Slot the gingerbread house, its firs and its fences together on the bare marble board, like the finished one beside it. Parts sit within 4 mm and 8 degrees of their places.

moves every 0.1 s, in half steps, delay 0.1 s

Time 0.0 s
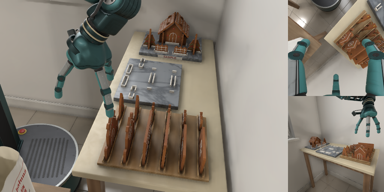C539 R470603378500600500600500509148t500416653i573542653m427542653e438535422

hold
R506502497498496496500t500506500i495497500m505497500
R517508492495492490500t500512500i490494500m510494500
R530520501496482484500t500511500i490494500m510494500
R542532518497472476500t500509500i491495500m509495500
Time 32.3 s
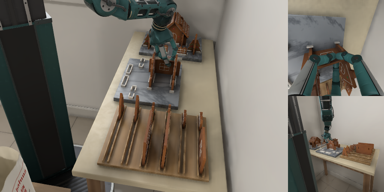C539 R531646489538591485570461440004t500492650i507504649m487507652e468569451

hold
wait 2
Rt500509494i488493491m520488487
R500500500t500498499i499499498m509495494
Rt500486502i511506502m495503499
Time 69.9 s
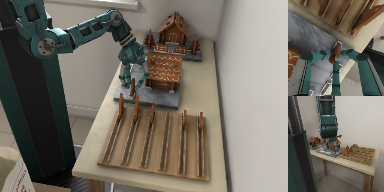C539 R493647454502598479401505515034t500473652i521512652m478512652e426593424

R520438496502500500500t500501500
R535452470506500499500
R553468430514500499500
R563478397520498496500
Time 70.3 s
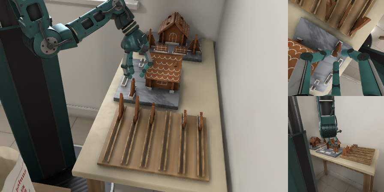C539 R497636452502598483401505515035t500474652i522513652m478513652e427593424

R561488375522498496500
R551500374520500496500
R535520396514500497500
R520538425506500497500
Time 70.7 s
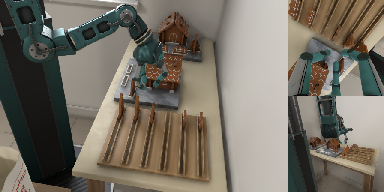C539 R508634430504600496401505515035t500474652i522513652m478513652e426593420

R508542459502500498500
R502536482
R500520496
R500508500
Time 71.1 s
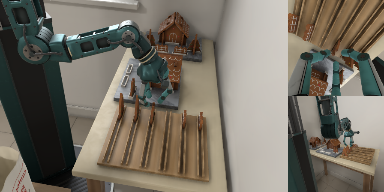C539 R511642420505600500401505515035t500474652i522513652m478513652e425593418

hold
R500500500
R500504500t500502500i498499500m502499500
R500524500t500504500i496498500m504498500
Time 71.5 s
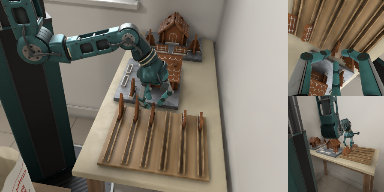C539 R511642420506600499401506515035t500474652i522513652m478513652e425593418

R498544500i496497500m504498500
R498550500t500504501i496497500m504498500
R500542500t500504501i496497500m504497500
R502528500t500504500i496497500m504497500
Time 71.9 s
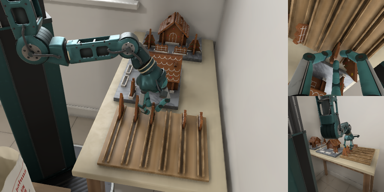C539 R511651420505600499401505515025t500479653i518510653m482510652e424593418

R500514500t500506500i495497500m504497500
R500504500t500506500i495497500m505497500
Rt500505500i495497500m505497500
R500500500t500501500m505497500
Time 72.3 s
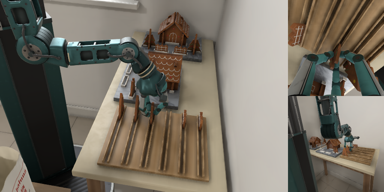C539 R511653420506600499401506515013t500485653i512507653m487507653e424593418

Rt500507496i492495495m507496495
Rt500514493i485491490m514492490
Rt500518490i481489486m518490487
Rt500518490m515491490
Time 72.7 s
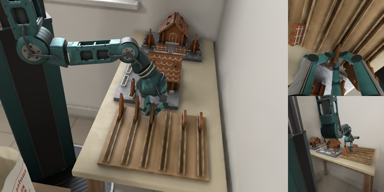C539 R511653420506600499401506515005t500485653i508504650m492504650e424593418

R500498500m516491489
R500486500
R500468502
R495446509
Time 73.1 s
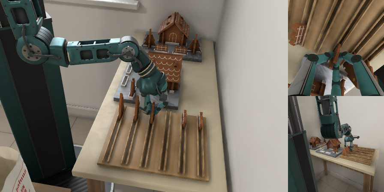C539 R511652420506600499401506515004t500485653i507504650m493504650e424593418

R488428521
R475422549
R464426578
R459444603
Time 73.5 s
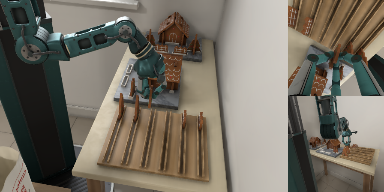C539 R507637427506600499401506515004t500485653i507504650m493504650e423593418

R458460617
R465474626500500502500
R472480632
R480486633
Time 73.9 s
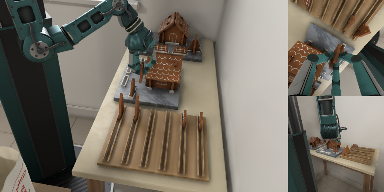C539 R499629454506600499401506515004t500485653i507504650m493504650e426593423

R484488634
R492492636
R498496635
R506508632
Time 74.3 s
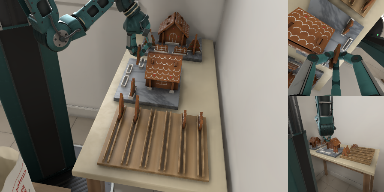C539 R497627482506600498401506515004t500485653i507504650m493504650e435589437

R514520627502502502500
R518544611
R519564586
R514570553
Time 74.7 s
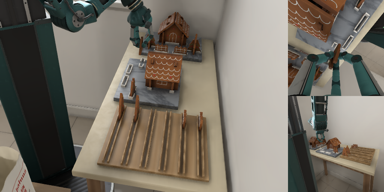C539 R500634503505600498401505516004t500485653i507504650m493504650e442583451

R507562525
R503550506
R500536500
R502518500
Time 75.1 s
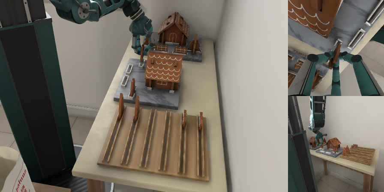C539 R501646508505600499401505516004t500485653i507504650m493504650e445579457

hold
hold
hold
R500506496500500498500
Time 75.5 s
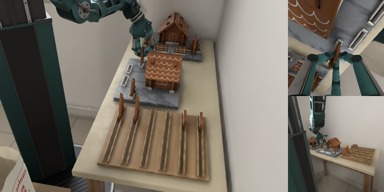C539 R501647508505600499401505516004t500485653i507504650m493504650e445579457

R500512496500500496500
R500514498
R500514500
R500514500
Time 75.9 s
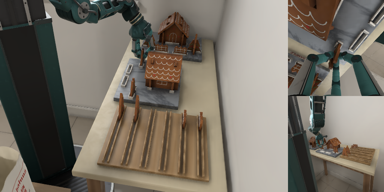C539 R501649508506600499402506516004t500485653i507504650m493504650e445579457

R500512500
R500510500
R500506500
hold
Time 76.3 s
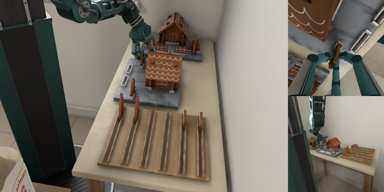C539 R501652508506600499402506516004t500485653i507504650m493504650e445578458

R500502500
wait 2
R500500498t500514493i488493492m511493492
Rt500505498i496498498m504498498
Rt500499500i501500500m499500500
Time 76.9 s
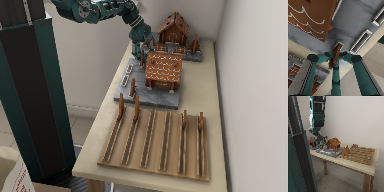C539 R501652508507600499402507516004t500485653i507504650m493504650e445579458

R500500500t500499500i501501500m499501500
Rt500499500i502501500m498501500
Rt500499499i502501500m498501500
R500496500t500495499i507504500m494504500
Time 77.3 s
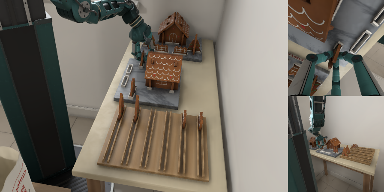C539 R501652508506600499402507516008t500482653i509505650m491505650e445579458

R500492500t500489499i514508502m487508502
R500482500t500491500i512507502
R500470500t500496500
R500446500
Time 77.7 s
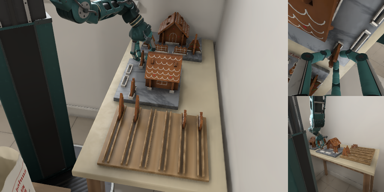C539 R501650508506600499402506516031t500473652i519511652m481511651e445579457

R498426496t500501500m498501501
R491424473
R484432443
R476448408
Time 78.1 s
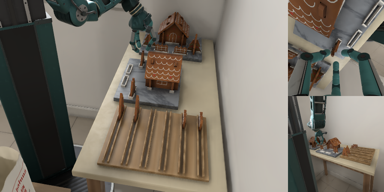C539 R500635505507600499402507516036t500473652i522513652m477513652e442583451

R469458383500502502500
R469472364500508502500
R471480360500518504500
R473488360501540506500
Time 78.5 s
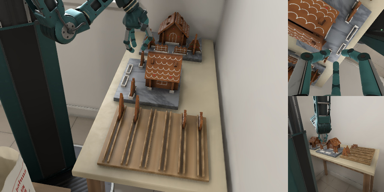C539 R495628485506600500402506518036t500473652i522513652m477513653e435589438

R475492360503564510500
R479498359505578513500
R483502359505582513500
R485510361505582513500
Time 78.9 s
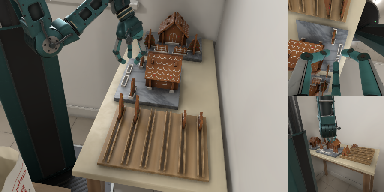C539 R490626456500600502416499554036t500473652i522513652m477513653e428593425

R486518367505578513500
R488526387503564510500
R493532412501546508500
R496536448498526504500
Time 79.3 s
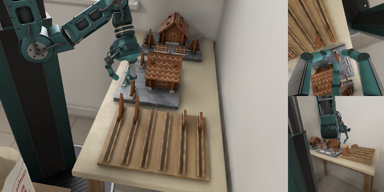C539 R486629428494599509458489590036t500473652i522513652m477513653e423593419

R501532474498512502500
R501520490
hold
hold
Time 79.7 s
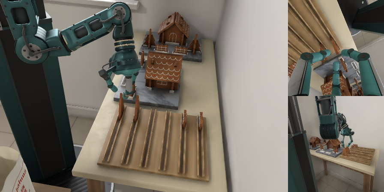C539 R486635423493599510465489593036t500473652i522513652m477513653e422593419

hold
R500518502t500505500i497498500m505497500
R500534504
R498538504t500505500i497498500m505497500
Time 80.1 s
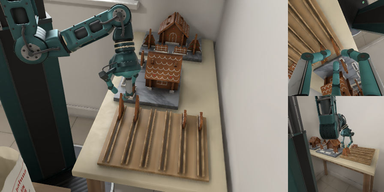C539 R486638423493599509465489593029t500477652i520512652m480511653e421593418

R498530502t500505500i496498500m505497500
R500518502t500505500m505497500
R502508502t500505500i496498500m505497500
Rt500505500i496498500m505497500
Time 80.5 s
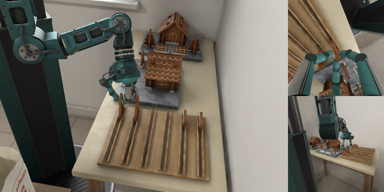C539 R486642423493599509465489593018t500483652i517510652m486508653e421593418

R500500500t500505500i496498500m505497499
Rt500505500i496498500
Rt500502500i499500500m501499500
Rt500505497i492495496m508495496
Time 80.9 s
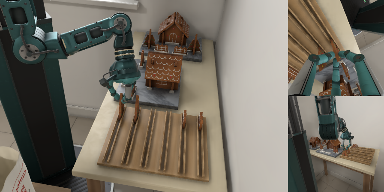C539 R486642424494599509465489593011t500488653i514508653m490506653e421593418

Rt500511493i484491490m516491490
Rt500515491i479488486m521488485
R500498500
R500486500m517490488
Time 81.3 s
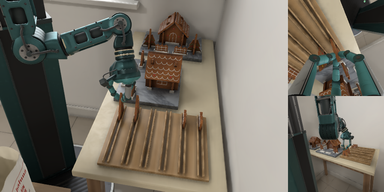C539 R486642423494599509465489593003t500492650i513508652m494504650e421593418

R498474504
R496464519
R492462541500496500500
R490468574500482500500
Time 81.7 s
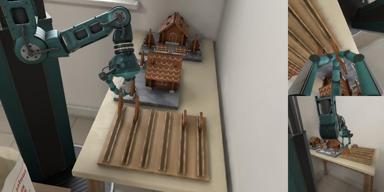C539 R485636427494599509465489593003t500492650i513508652m494504650e422593419

R489476604500464500500
R493480621500444500500
R500482629502430502500
R508482630502424502500
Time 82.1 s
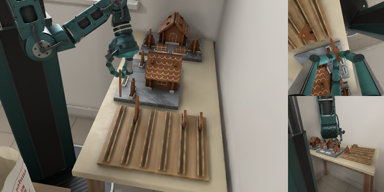C539 R484631450491599506435490575003t500492650i513508652m494504650e427593423

R516480629502424502500
R524478628502422500500
R530474628502422500500
R536472625502424500500
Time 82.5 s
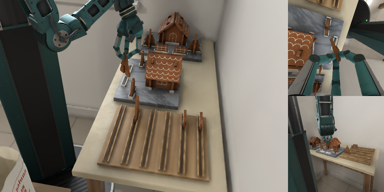C539 R487628473489599501408489537003t500492650i513508652m494504650e433591432

R541468622502424500500
R547468616502428500500
R550472605502436500500
R545482584502452500500
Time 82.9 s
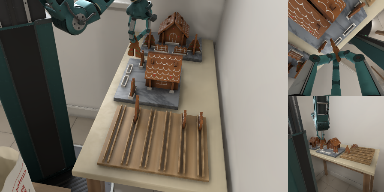C539 R497621500489599494403488481003t500492650i513508652m494504650e446582451

R539492564502468500500
R528506539502484500500
R516514520502494498500
R507514507
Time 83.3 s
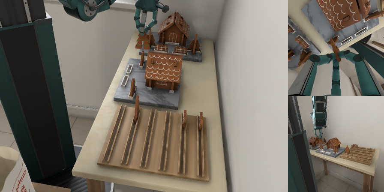C539 R503621509490599493407488466003t500492650i513508652m494504650e451576458

hold
hold
hold
R502504498502500504500
R504512496503498508500
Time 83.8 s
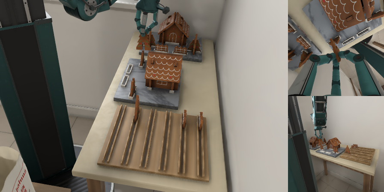C539 R503622510490599494407489466003t500492650i513508652m494504650e451576457

R504520496
R502526498
R500532500
R498534500
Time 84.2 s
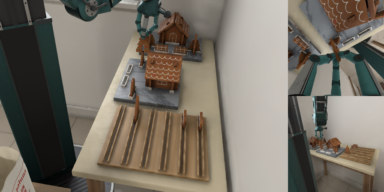C539 R504626509487599495407486465003t500492650i513508652m494504650e452576457

R498530500
R500524500500500500500
R500520500
R500520500
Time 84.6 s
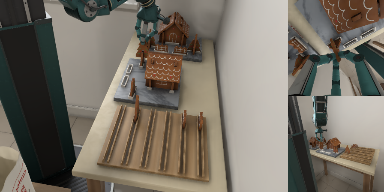C539 R503632509487599494407486465003t500492650i513508652m494504650e452577456

R500524500
R500528500
R500526500
R500524500
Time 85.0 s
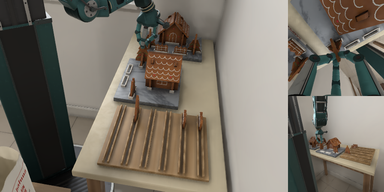C539 R503637509487599494407486465003t500492650i513508652m494504650e452577456

R500518500
R500510500
R500504500
hold
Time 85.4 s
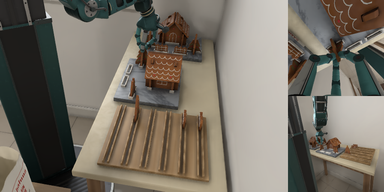C539 R503641509487599494407486465003t500492650i513508652m494504650e452577456

hold
R500500498t500508495i482490489m514492490
Rt500498499i493496495m502499496
R500498500t500486502i505503500m489507501
Rt500482503i509505501m484509502
R500496500t500482503i510506501m483510503
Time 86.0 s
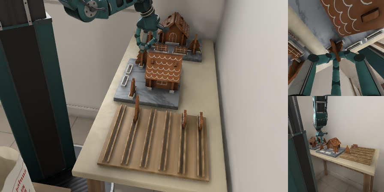C539 R503641509487599494407486465014t500484651i515509651m489506650e452577456

R500492500t500492501i507504501m490506502
R502482500t500498500i502501500m497502501
R502470500t500501500
R504454496
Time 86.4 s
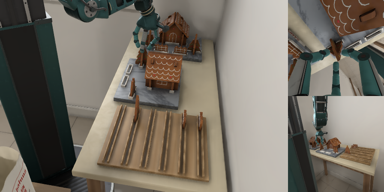C539 R504639509487599495407486465038t500472652i523513652m476514652e452577456

R504442485500502500500t500501500
R507438455498510500500
R506444423494524497500
R505456393489544493500
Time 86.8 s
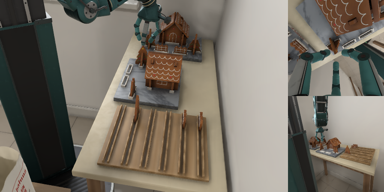C539 R505627503487599495406486470036t500474652i523513652m477513653e451579452

R503468377485562492500
R500480367483574490500
R498488367481578488500
R496500366481580488500
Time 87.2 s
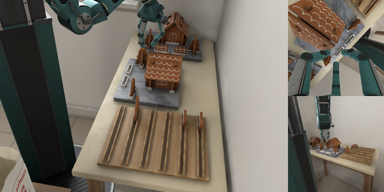C539 R505621482490599491401491507036t500474652i523513652m477513653e448583445

R494508366481580488500
R492518366479580488500
R492526368479578488500
R490536372481576488500
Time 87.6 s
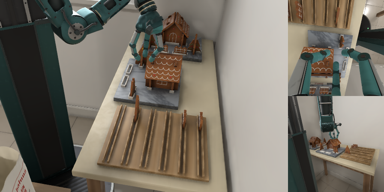C539 R504622451491598483424505565036t500474652i523513652m477513653e444588435

R489542380483570490500
R488544403485554492500
R490542427489536495500
R493536454494518497500
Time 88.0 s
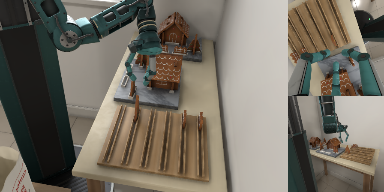C539 R501630429489597477459517590036t500474652i523513652m477513653e442589429

R497528474496508498500
R499518488
hold
R500500500500500500500
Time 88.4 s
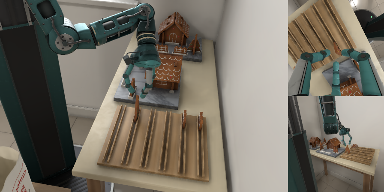C539 R500635424488596475465519592036t500474652i523513652m477513653e441590427

hold
R500502500t500503500i498499500m503498500
R498516496t500505500i496498500m505497500
R497530492t500505500
R497532492t500505500i496498500m505497500
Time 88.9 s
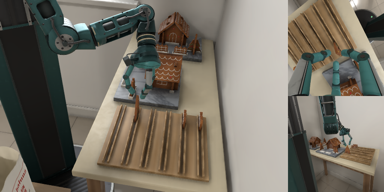C539 R500637423488596476465519592031t500476652i521512652m479512653e441590427

R499526494t500505500i496498500m505497500
R500514496t500505500i496498500m505497500
R500506498t500505500i496498500m505497500
R500502500t500505500i496498500m505497500
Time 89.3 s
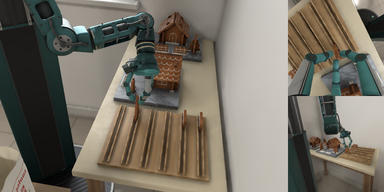C539 R500642422488596475465519592019t500483652i517510652m485509653e440590427

Rt500505500i496498500m505497500
Rt500504500i496498500
Rt500503498i495497497m505497496
Rt500509494i487493492m513493491
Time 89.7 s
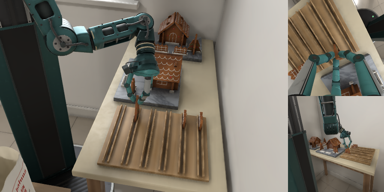C539 R500642422488596476465519592010t500488653i514508653m490506653e440590427

Rt500513492i481489488m518489487
Rt500513492i480489487m518490487
R500496500i480488487m517490488
R500484500
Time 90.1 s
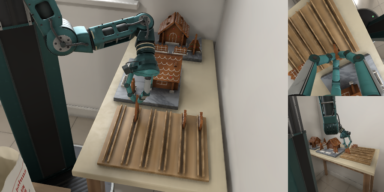C539 R500642422488596476465519592004t500492650i513508652m493504650e440590427

R500468500500496500500
R497448506500476500500
R494432517500450500500
R489430533500426500500
